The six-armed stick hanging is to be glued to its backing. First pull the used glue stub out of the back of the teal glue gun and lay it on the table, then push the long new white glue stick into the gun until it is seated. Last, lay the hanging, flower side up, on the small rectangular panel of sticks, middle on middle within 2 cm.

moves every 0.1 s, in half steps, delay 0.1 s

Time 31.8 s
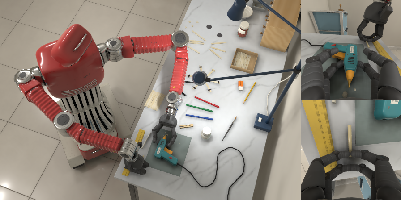C560 R480942408515599495593484466000t518491630i518507631m482505629r482495629e397891446 L511935440472526408404500529060t518538647i518462647m482476646r482523645e536899574

R499502502
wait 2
Rt500514491i500477481m500480485r500520485 Lt500498500i500502500m500498501r500502501
Rt500505497i500491495m500492496r500508496 Lt500495500i500505500
Rt500499500i500499500m500499500r500501500 Lt500495500
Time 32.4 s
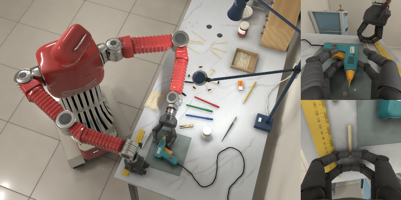C560 R480944408514599495593485466000t518491630i518507631m482505629r482495629e399892448 L511935440472526408404500529058t518537647i518463647m482475646r482524646e536899574

Ri500501500m500501500r500499500 Lt500495500i500505500
Rt500499500 Lt500499500i500502500m500502500r500498500
Rt500499500i500502500m500500499r500500499 Lt500498500i500503500m500496500r500506500
Rt500497500i500503500m500502499r500498499 Lt500498500
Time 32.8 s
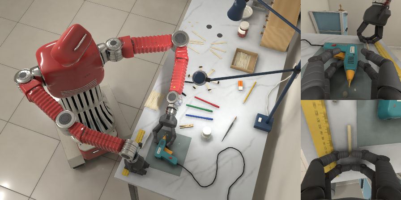C560 R480943408514599495593485466003t518490630i518509631m482507630r482493630e399892448 L511935440472526408404500529048t518532647i518468647m482474647r482526647e536899574

Rt500493500i500508500m500507500r500493500 Lm500496500
Rt500492500i500506499 Lr500501500
Rt500494500m500506501r500495501 Li500501500
Rt500496501i500501500r500497501
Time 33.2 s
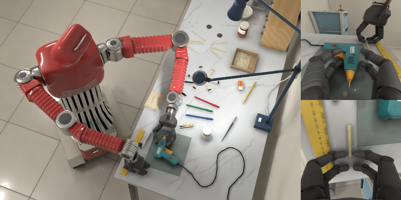C560 R480944408514599495593485466016t518483630i518515631m482513630r482487630e399892448 L511935440472526408404500529045t518530647i518469647m482470647r482531647e536899574

hold
R499494502
R499474502t500499501
R501454507t500500501
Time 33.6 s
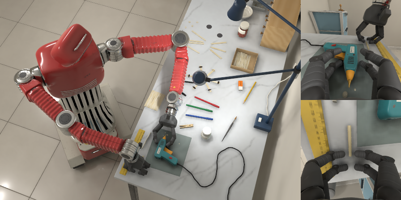C560 R480943408514599495593485466019t518480630i518515631m482515630r482485630e399892448 L511935440472526408404500529044t518530647i518470647m482470647r482530647e536899574

R504454530500502500500t500503500 L501496507
R508468556501506503500t500505500 L503496512
R512482576501508503500 L504496515
R515490590501508503500e494492493 L504496515
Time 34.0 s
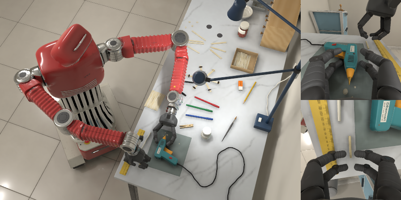C560 R482935416513599495592486463015t518484631i518515631m482515630r482485630e398888447 L511935441472526408404500529044t518530647i518470647m482470647r482530647e535899575

R513494593503510503500 L504496511
R514494592503510503500
R512494580503508503500
R510496561501506503500
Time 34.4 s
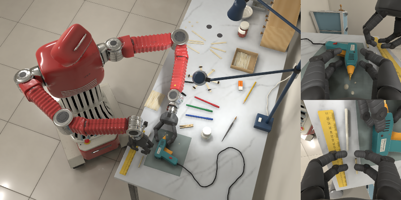C560 R485935435510599495589489457014t518485631i518515631m482515630r482485630e398887447 L512935443472526408404500529044t518530647i518470647m482470647r482530647e535900577

R506496536
hold
hold
hold
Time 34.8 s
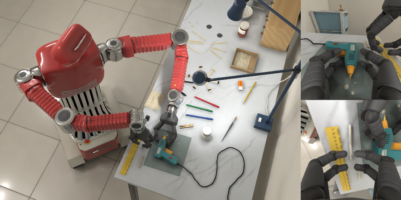C560 R486935441509599495589490455014t518485631i518515631m482515630r482485630e399887449 L512935443472526408404500529044t518530647i518470647m482470647r482530647e535900577

R499498502 Lm500509500r500491500
Lm500514499r500486499
Lm500518495r500482495
Lm500518494r500482494
Lm500518494r500482494
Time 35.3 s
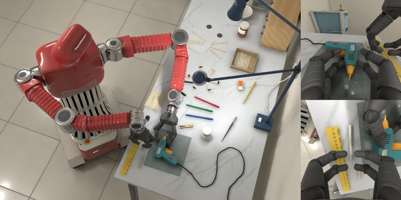C560 R486935441509599495589490455014t518485631i518515631m482515630r482485630e399887449 L512935443472526408404500529044t518530647i518470647m482478646r482522646e535900577

Lm500518494r500482494
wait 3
R503516499503500503500
R506534496505500509500
R505534498 L499498502
R502522501501500503500
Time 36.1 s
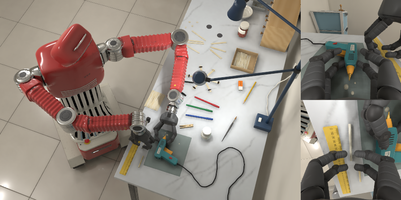C560 R487940440505600498589494455014t518485631i518515631m482515630r482485630e403890451 L512935443472526408404500529044t518530647i518470647m482479646r482522646e535900577

R499514502
R499514502
hold
R500500500
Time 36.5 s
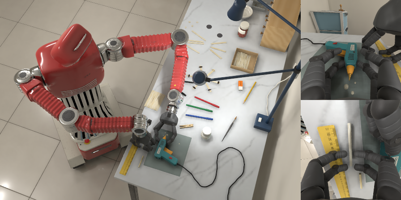C560 R487943440505600498589494455014t518485631i518515631m482515630r482485630e403892451 L512935443472526408404500529044t518530647i518470647m482479646r482522646e535900577

hold
hold
Rt500501500i500498500m500499500r500501500
Rt500504500i500495500m500495500r500505500
Rt500504500i500495500
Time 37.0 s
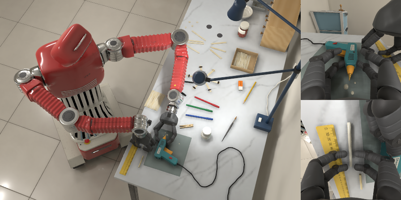C560 R487943440505600498589494455013t518485631i518515631m482515630r482485630e403892451 L512935443472526408404500529044t518530647i518470647m482479646r482522646e535900577

Rt500504500i500495500m500495500r500505500
Rt500504500i500495500m500495500r500505500
Rt500504500i500495500m500495500r500505500
Rt500504500i500495500m500499500r500500501
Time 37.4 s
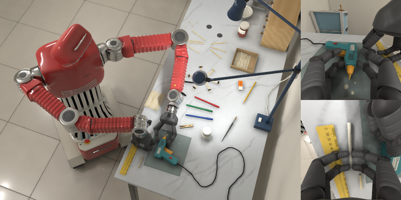C560 R487943440505600498589494455002t518491631i518509631m482509631r482491630e403892451 L512935443472526408404500529044t518530647i518470647m482479646r482522646e535900577

Rt500501498i500497498m500497498r500503498
R499500502t500502497i500494495m500494496r500506496
hold
hold
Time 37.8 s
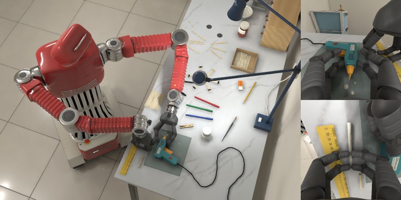C560 R487943440505600498589494455001t518491631i518508631m482509631r482491631e403892451 L512935443472526408404500529044t518530647i518470647m482479646r482522646e535900577

Ri500495497m500495497
hold
hold
R498490499t500508495i500488492m500488493r500513492
R497478492499498497500t500514490i500479484m500479485r500522484
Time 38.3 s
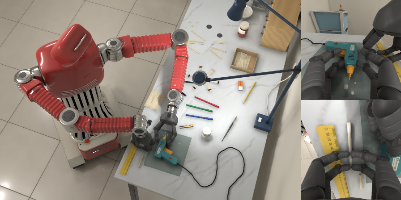C560 R487943440505600498589494455001t518491631i518508631m482509631r482491631e403892451 L512935443472526408404500529044t518530647i518470647m482479646r482522646e535900577

R494466473495494491500t500519485i500472476m500472477r500528476
R494462456491492485500r500529475
R495472432491492481500
R499486414491492481500
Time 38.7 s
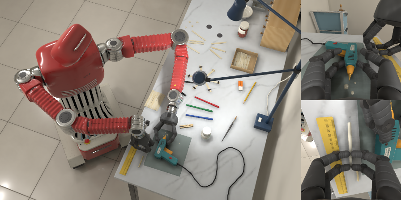C560 R486938435511599495590488458001t518491631i518508631m482508630r482491631e399890448 L512935443472526408404500529044t518530647i518470647m482479646r482522646e535900577

R501496404493494482500
R504500408493494482500
R505502410491494481500
R509504421491494481500
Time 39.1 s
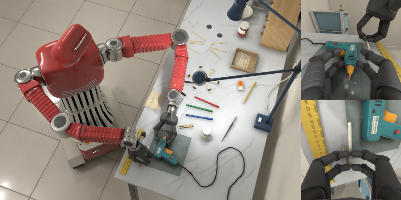C560 R487937413526596490589472465001t518491631i518508631m482509630r482491631e394892443 L512935443472526408404500529044t518530647i518470647m482479646r482522646e535900577

R523504444492496483500
R532508468493500486500
R539510487494500489500
R536508492496500489500
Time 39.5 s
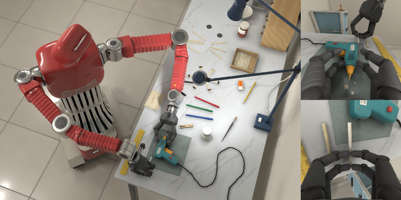C560 R492939403536592487586461468001t518491631i518508631m482508630r482491631e396894445 L512935443472526408404500529044t518530647i518470647m482479646r482522646e535900577

R523504497
hold
hold
R499496502498500499500
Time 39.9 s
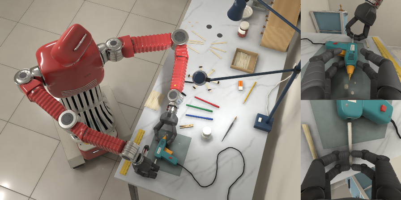C560 R497940401541590486585457469001t518491631i518508631m482508630r482491631e402894450 L512935443472526408404500529044t518530647i518470647m482479646r482522646e535900577

hold
hold
hold
R502496505
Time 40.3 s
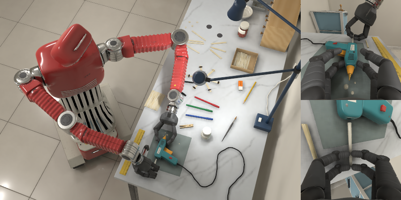C560 R497940401541590485585457469001t518491631i518508631m482508630r482491631e401894449 L512935443472526408404500529044t518530647i518470647m482479646r482522646e535900577

R502496510
R503496512500502500500
R501498512
R503498512
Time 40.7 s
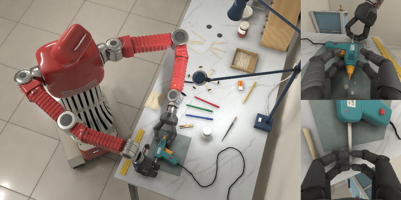C560 R497940403541590485584457468001t518491631i518508631m482508630r482491631e400895449 L512935443472526408404500529044t518530647i518470647m482479646r482522646e535900577

R503496512
R499496502
hold
hold
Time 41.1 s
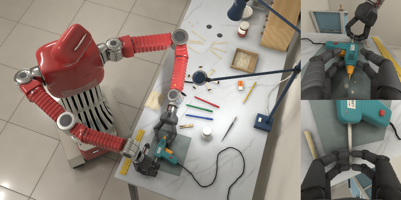C560 R497940403541590485584457468001t518491631i518508631m482508630r482491631e400895448 L512935443472526408404500529044t518530647i518470647m482479646r482522646e535900577

hold
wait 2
R500498500
R499498497
R497498497
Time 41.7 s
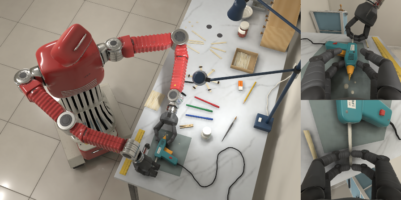C560 R497940403541590485584457468001t518491631i518508631m482508630r482491631e400895449 L512935443472526408404500529044t518530647i518470647m482479646r482522646e535900577

R497498497
hold
R500496504
R500496509
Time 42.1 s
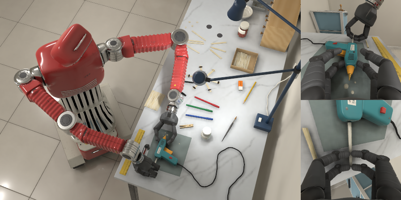C560 R497940402541590485584457468001t518491631i518508631m482508630r482491631e400895449 L512935443472526408404500529044t518530647i518470647m482479646r482522646e535900577

R501498512
R503498512r500529474
R506496516
R500496500 L499496502
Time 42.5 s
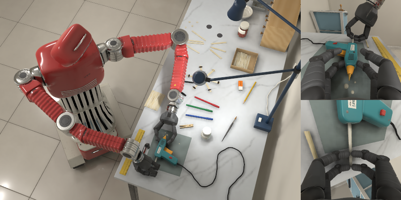C560 R497940404540590484584457468001t518491631i518508631m482509630r482491631e400895448 L512935443472526408404500529044t518530647i518470647m482479646r482522646e535899577

hold
hold
hold
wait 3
R496496498
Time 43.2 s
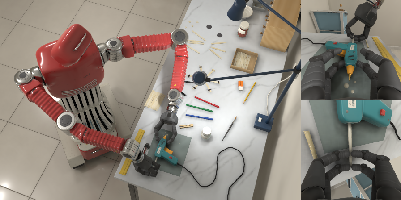C560 R497940403541590485584457468001t518491631i518508631m482508630r482491631e400895448 L512935443472526408404500529044t518530647i518470647m482479646r482522646e535900577

R495496496
hold
hold
R500496504
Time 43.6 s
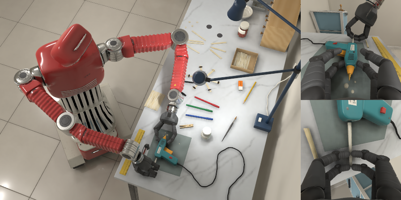C560 R497940403541590485584457468001t518491631i518508631m482508630r482491631e400895448 L512935443472526408404500529044t518530647i518470647m482479646r482522646e535900577

R501496507
R502496510
R502498510
R502498510
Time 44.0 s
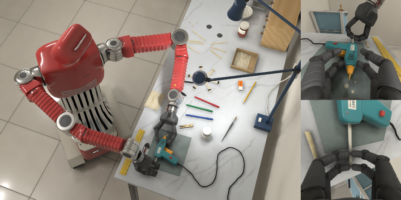C560 R497940404541590485584457468001t518491631i518508631m482508630r482491631e400895448 L512935443472526408404500529044t518530647i518470647m482479646r482522646e535900577

R503496512
R503496512
R503496512
R503498512
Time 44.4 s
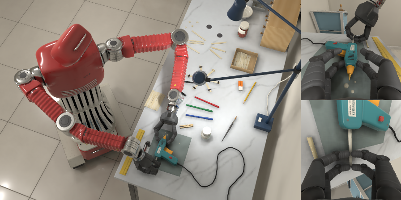C560 R498940406541590485584457468001t518491631i518508631m482508630r482491631e399895448 L512935443472526408404500529044t518530647i518470647m482479646r482522646e535900577

R503498512
R503498512m500473478r500529473
R503496512
R503496512
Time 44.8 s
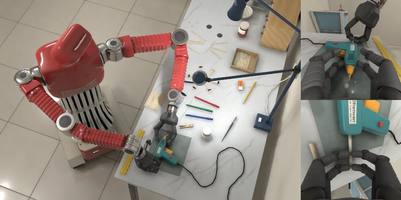C560 R499940409541590485584457468001t518491631i518508631m482509630r482491631e399896448 L512935443472526408404500529044t518530647i518470647m482479646r482522646e535900577

R503496512
R503496512
R503496512
R503496512
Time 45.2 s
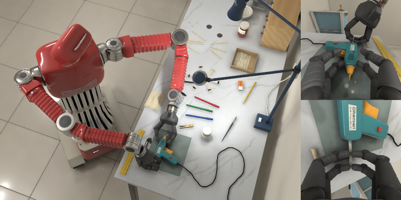C560 R500940411541590485584457468001t518491631i518508631m482509630r482491631e399896448 L512935443472526408404500529044t518530647i518470647m482479646r482522646e535900577

R503498512
R503498512
R503496512
R503496512
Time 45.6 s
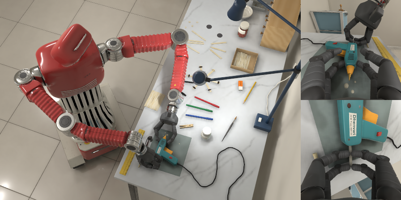C560 R501940413541590485584457468001t518491631i518508631m482509630r482491631e399896448 L512935443472526408404500529044t518530647i518470647m482479646r482522646e535900577

R503496512
R503496512
R503496512
R499496502 L499496502
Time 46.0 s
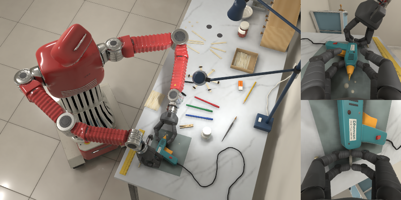C560 R501940415540590484584457468001t518491631i518508631m482509630r482491631e399896448 L512935443472526408404500529044t518530647i518470647m482479646r482522646e535900577

hold
hold
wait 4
R500496504
R503496508
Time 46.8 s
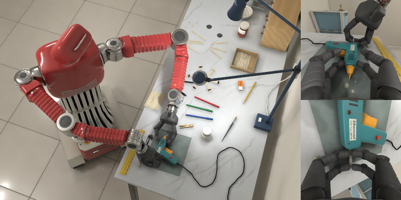C560 R501940415541590485584457468001t518491631i518508631m482509630r482491631e399896448 L512935444472526408404500529044t518530647i518470647m482479646r482522646e535900578

R503498512
R504498515
R505498518
R508496521
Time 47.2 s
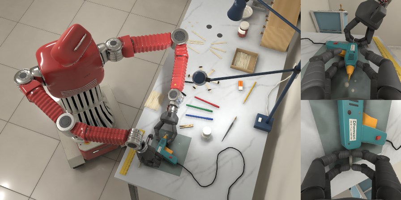C560 R501940416540590484584457468001t518491631i518508631m482509630r482491631e399896448 L512935444472527408404500529044t518530647i518470647m482479646r482521646e535900578

R509496524r500529472
R511496525
R509498524
L494496493
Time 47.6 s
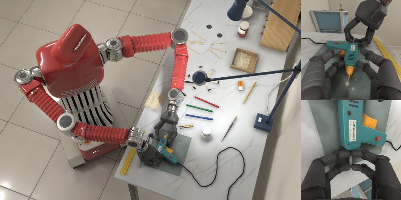C560 R502940417540590484584457467001t518491631i518508631m482509630r482491631e399896448 L513935444472527408404500529044t518530647i518470647m482478646r482521645e535899579

R500498500500498500500 L500496500500500500500
hold
hold
hold
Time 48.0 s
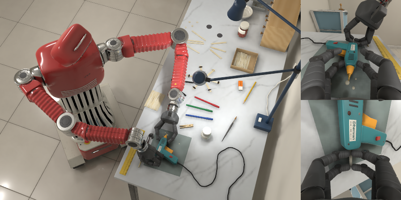C560 R502940416540590484584457467001t518491631i518509631m482509630r482491631e400896448 L513935445472527408404500529044t518530647i518470647m482479646r482522646e535899579

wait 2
Lt500502501i500499501m500515496r500485496
Lt500511503i500489503m500501502r500499502
Lt500525503i500473503m500475505r500524506
Lt500536500i500463500m500456502r500545502
Lt500531496i500468496m500453497r500547497
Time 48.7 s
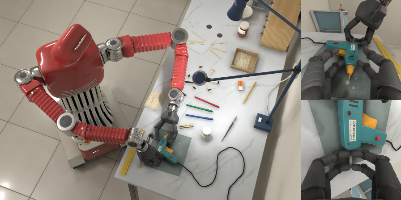C560 R502940417540590484584457468001t518491631i518509631m482509630r482491631e400896448 L513935445472527408404500529069t518543650i518458650m482473649r482527649e535899579

Lt500518496
Li500492498m500486496
hold
hold
